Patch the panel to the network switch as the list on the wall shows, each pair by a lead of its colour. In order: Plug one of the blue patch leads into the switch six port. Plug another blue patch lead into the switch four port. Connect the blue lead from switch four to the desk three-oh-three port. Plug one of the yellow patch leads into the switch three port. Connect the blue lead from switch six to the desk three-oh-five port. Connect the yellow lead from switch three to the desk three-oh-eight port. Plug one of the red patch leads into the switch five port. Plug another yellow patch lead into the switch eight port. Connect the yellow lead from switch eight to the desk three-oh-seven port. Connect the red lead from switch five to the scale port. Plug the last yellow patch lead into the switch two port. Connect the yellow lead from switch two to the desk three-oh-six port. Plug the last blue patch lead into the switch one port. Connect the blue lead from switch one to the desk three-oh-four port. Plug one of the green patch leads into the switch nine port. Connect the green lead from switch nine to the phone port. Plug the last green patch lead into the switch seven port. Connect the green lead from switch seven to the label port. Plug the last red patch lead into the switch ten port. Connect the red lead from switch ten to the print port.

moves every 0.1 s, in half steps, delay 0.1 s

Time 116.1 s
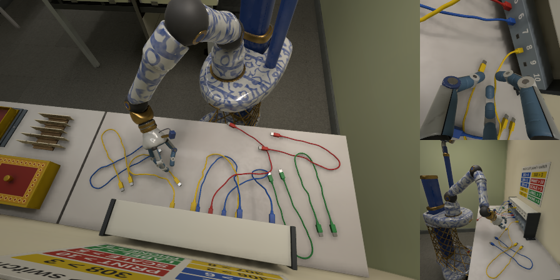C565 R450675306531567433426473439023t500481646i517510647m483510647e482570355

R503530494495484511500
R501516499497494506500
R501504499500498503500
hold
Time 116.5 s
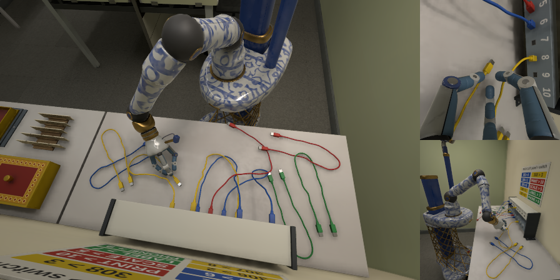C565 R451682304534568435439463430023t500481646i517510647m483510647e480576352

hold
R507504487
R516510474
R521516470
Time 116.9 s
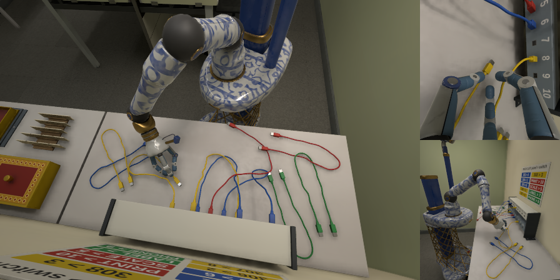C565 R452683302534568435439463430023t500481646i517510647m483510647e481577351

R519516474e515514484
R512518484
R504520493
R501520499
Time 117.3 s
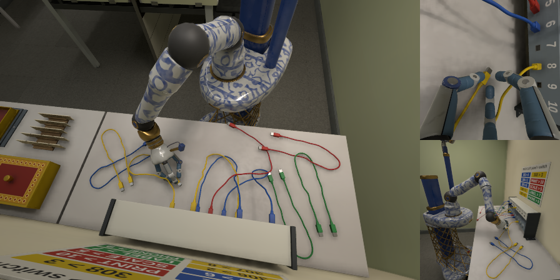C565 R455686298534568435439463430023t500481646i517510647m483510647e483579348

R500518500
R500512500t500498501
Rt500501502i496498500m503496500
hold
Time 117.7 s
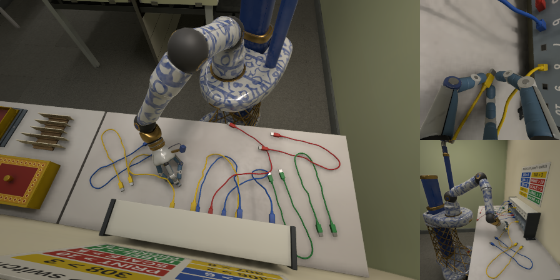C565 R456689298534568435439463430020t500484644i517510647m485511646e482581347

Rt500495502i496498500m498498500
R499508499i495497500
hold
Ri495497500
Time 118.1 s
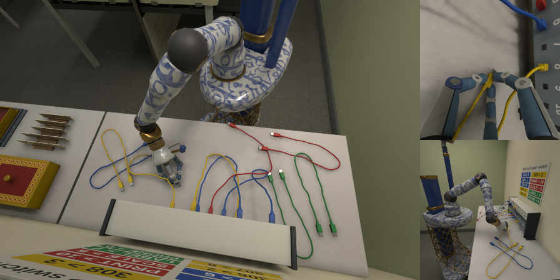C565 R456689298534568435439463430015t500486644i513507647m486511646e482581347

Ri495497500
Ri495497500
Ri499499500
Rt500499501i494497496m503496499
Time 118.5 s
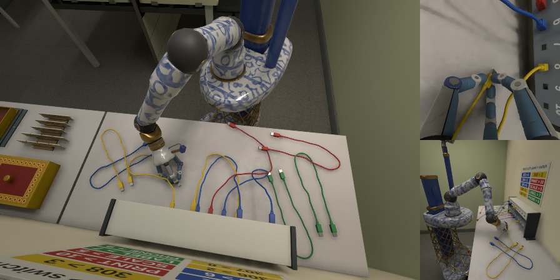C565 R456689298534568435439463430012t500485644i509505648m486510646e482581347

R500508500503502500500t500501500i492496494m505495497
Ri492496495
R500504500i493496496m504496498
R499494499m504496498
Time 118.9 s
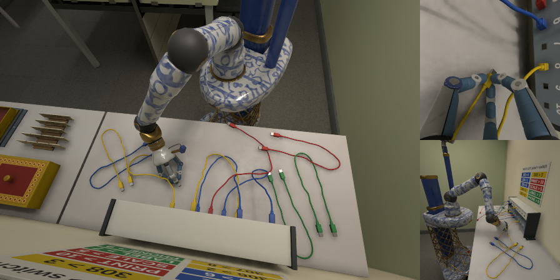C565 R456689298534568435439464430011t500486644i508505646m487510645e482581347

R500484500t500502500i492495496m505495498
R500474500t500504499m507495497
R499472501t500505498i498499500m506496497
R499478501t500506498i500500501
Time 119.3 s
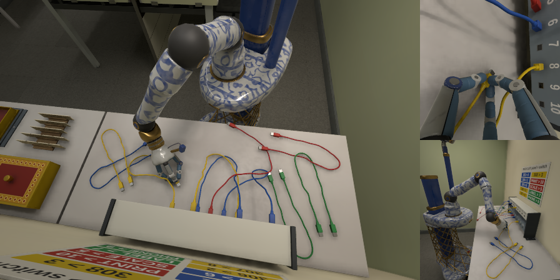C565 R456686298533568435438464430007t500484645i503502644m487508646e483578349

R500486500t500506497i500499500m506495497
Rt500504498i494497496
R500498500t500504498m507495496
hold
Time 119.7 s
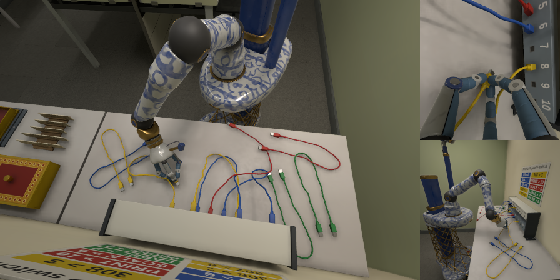C565 R455683298533568435439464430007t500485645i503502644m487508646e484576350

hold
hold
R500482497518498493500t500508497i492495495m510493495
R500462497538496489500i491495494m511493494e530486498
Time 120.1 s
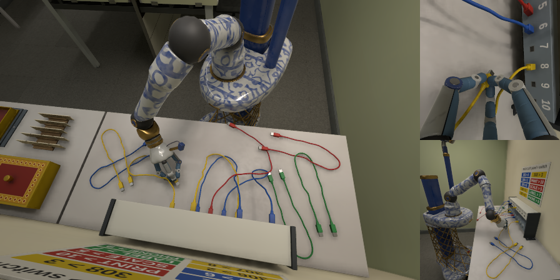C565 R455683298534568435439464430007t500484645i503501644m487508645e484576350

R500446500549500492500t500510496i489494493m513492493e544484498
R504434504554502496500t500512495i488493492m515491491e548482499
R506418511552506506500t500513493i486492490m517490489e557474505
R507402518551508513500e567468509
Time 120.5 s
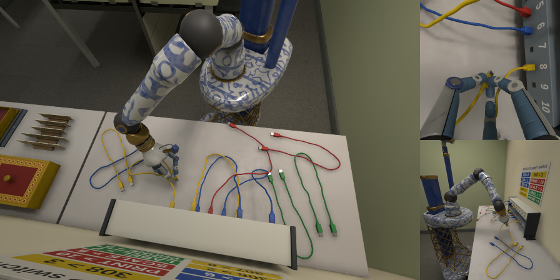C565 R456670299538586466437497422005t500485646i501501643m487508645e496570350

R512394522546512522500m517489489e572468514
R513392521542514529500e577468521
R519394521532516536500e584468528
R523394519521518545500e596466539
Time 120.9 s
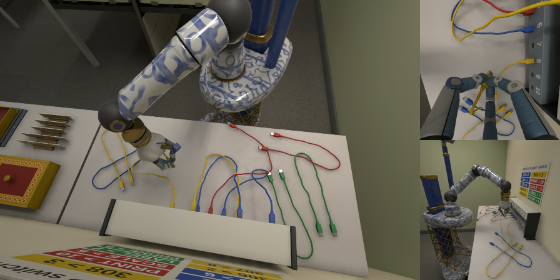C565 R458650304523597490430509429004t500486645i501501643m488508645e508565353

R534406513505520549500e609466554
R544422503491522553500
R558450489476522549500
R570480476460520542500
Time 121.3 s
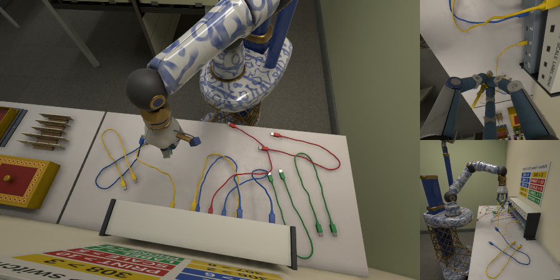C565 R463630306486599495420485441004t500486645i501501643m488508645e531557365

R576510465450514529500e610512570
R580530455444510518500e589516560
R578544447439506505500
R571548449440502496500
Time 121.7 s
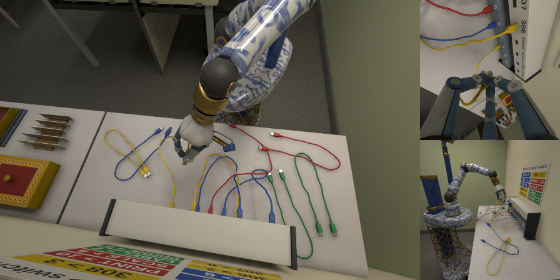C565 R479630298461585464422449464004t500486645i501501643m487508645e554558380

R546538464457500492500
R525530477474500492500
R515524481480498492500
R514522483481498490500e364452497
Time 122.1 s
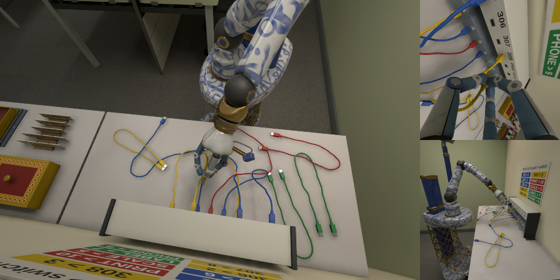C565 R490639288464569438419443484004t500486645i501501643m488508645e540548386

R512512479479496491500e377470490
R509510467473494488500e403490474
R505518457470492482500
R502524460474492481500
